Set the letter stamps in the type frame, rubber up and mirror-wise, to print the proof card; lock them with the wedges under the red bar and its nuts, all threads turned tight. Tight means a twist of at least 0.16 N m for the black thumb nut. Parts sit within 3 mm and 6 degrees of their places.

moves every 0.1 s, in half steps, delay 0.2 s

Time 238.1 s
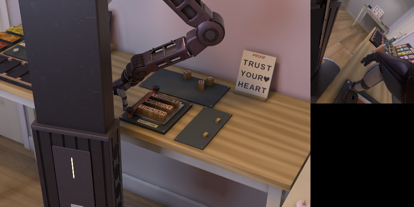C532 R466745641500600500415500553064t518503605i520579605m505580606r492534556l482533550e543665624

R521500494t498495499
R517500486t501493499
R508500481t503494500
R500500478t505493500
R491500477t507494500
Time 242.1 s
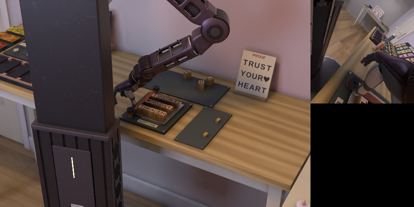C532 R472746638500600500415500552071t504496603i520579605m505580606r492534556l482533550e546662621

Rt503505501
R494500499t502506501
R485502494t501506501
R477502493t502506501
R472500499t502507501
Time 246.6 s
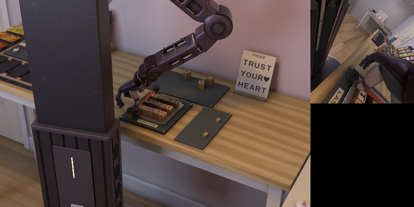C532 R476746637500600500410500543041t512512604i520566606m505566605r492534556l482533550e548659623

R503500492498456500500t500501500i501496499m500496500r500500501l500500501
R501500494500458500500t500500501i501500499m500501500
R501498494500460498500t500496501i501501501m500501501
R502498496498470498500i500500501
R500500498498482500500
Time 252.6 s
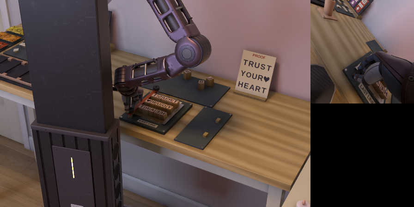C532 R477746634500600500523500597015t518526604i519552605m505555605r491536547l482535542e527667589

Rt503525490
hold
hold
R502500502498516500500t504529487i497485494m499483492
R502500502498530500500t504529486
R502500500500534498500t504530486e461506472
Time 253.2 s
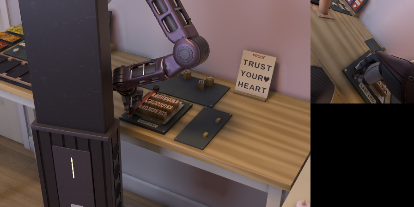C532 R477746634500600500528500596015t516526604i521551605m506555605r491536547l482535542e526668589

R502500500500534498500e452504463
R504500500500534498500e450502463
R504500500500534498500t508530486m498481491e450500467
R506500499500526498500
R508500497498516498500i497489495m497480490e476498485
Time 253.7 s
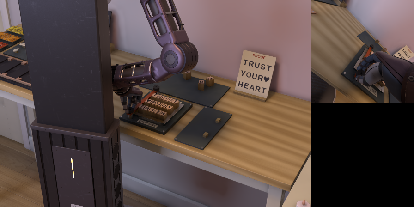C532 R477746634500600500553500585015t512525604i521549605m507556606r491536547l482535542e515669582

R508500497498512500500t500524488e480496486
R508500497500510500500e483496488
R506500495500510498500e485498490
R508500495500510498500
hold
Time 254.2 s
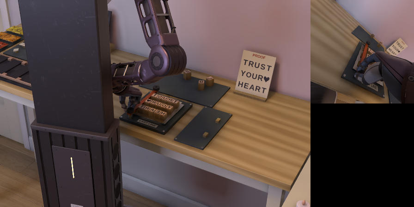C532 R477746635499600500565500576010t519529603i520547604m510555605r491536547l482535542e508669578

Rt499525488i497492496m494480490
hold
hold
R502500500500500500500
hold
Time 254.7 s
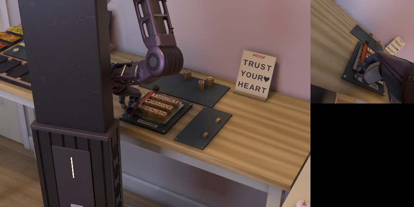C532 R477746635500600501568500573010t517529603i519547604m504556605r491536547l482535542e506670577

hold
Rt499525488i499492497
R500500502500500500500
hold
hold
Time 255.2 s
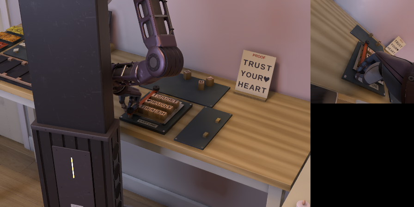C532 R476746635499600501568500573010t516529603i519547604m501555605r491536547l482535542e506670578

Rt498525488i499494498
R498500502
hold
R500500502
Rt497525488m504479489
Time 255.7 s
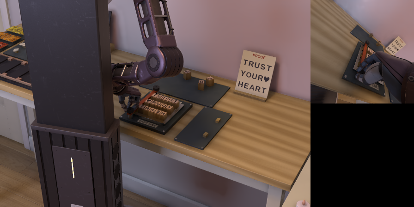C532 R476746635499600501568500573009t515529603i519546604m500556605r491536547l482535542e506670578

hold
Rt498514495i499497499m504486494
Rt500501500i500501500m501499500
Rt501498500i500503500m500502500
Rt500497500i500505500m498504500
Rt500490500i501512501m500509500r500500501l500500501
Rt499487500i501516501m503510500r500498503l500499503
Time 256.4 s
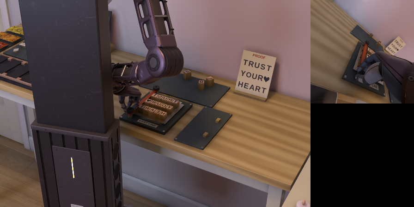C532 R476746635499600501568500573013t515527604i519547604m500557605r491536547l482535542e506670578

Rt498490500i500514501m503504500r500498506l501498505
Rt498496501i500506501m504499500r500499503l500499503
Rr500500502l501498503
Rt500501500i500499500m502498500r500500502l501499502
R500494500l501499502
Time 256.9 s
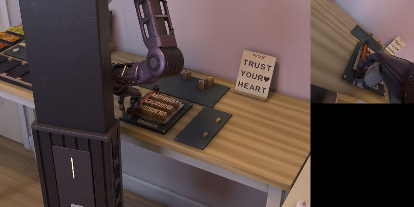C532 R476746635499600501568500573037t513515604i520564605m503565605r491534552l482533546e506670578

R506482495498502498500e500488486
R509468495498498498500r500500502l500500501e501478476
R506452499498486498500l500500501e504468467
R507442505500468498500e527462471
R509436511500446500500e567458490
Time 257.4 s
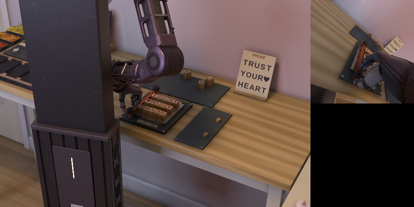C532 R478742634500600500568500573035t513516604i520563605m505563605r491534554l482532549e506668575

R514438515500432500500e602456515
R518438516500424500500e621452535
R518442516500420500500e625446552
R516450516500418502500
R516466518500418502500
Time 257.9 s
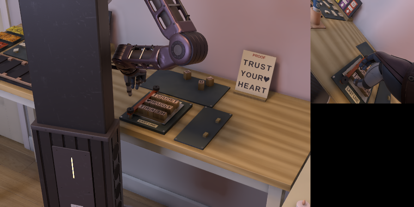C532 R481726636501600500524500597035t513516604i520563605m505563605r491534555l482532550e525656575

R518484518500418500500
R518496518498418500500
R518500516498418500500
R518502516500422500500
R516502514500428500500
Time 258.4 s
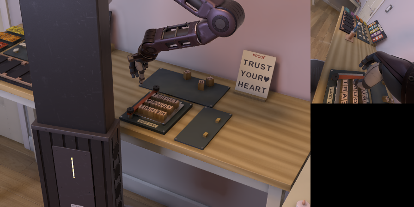C532 R486718640501600500450500586035t513516604i520563605m505563605r491534555l482532550e551642594

R512500513500440502500
R505500509500458502500
R503500506500476500500
R498500502498490500500
hold
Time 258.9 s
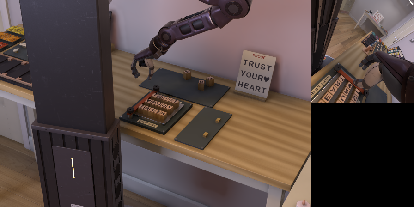C532 R490718643500600500410500544035t513516604i520563605m505563605r491534555l482532550e559636608

hold
hold
hold
hold
hold
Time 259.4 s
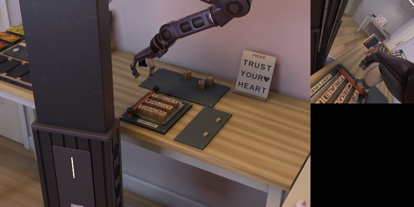C532 R490718643500600500408500540035t513516604i520563605m505563605r491534555l482532550e559636610

hold
hold
hold
hold
hold
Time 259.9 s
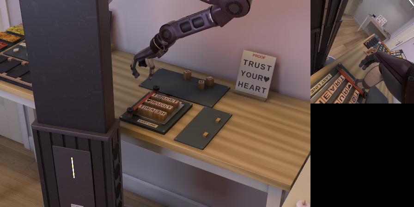C532 R490718643500600500408500540035t513516604i520563605m505563605r491534555l482532550e559636610

done
